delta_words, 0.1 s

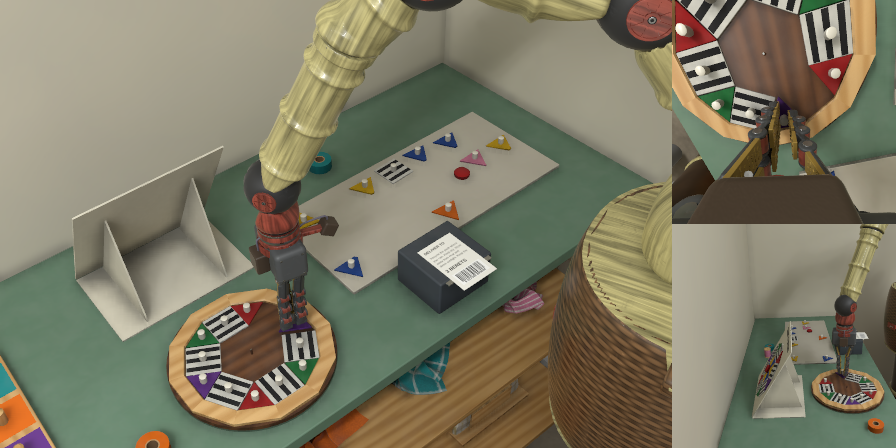R -124 1019 881, 0 100 0, -44 0 90, 11. Camera 1066, -3 68 73, 100 5 0

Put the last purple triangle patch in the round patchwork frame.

R right 4 down 5 tipaway 0 close 4
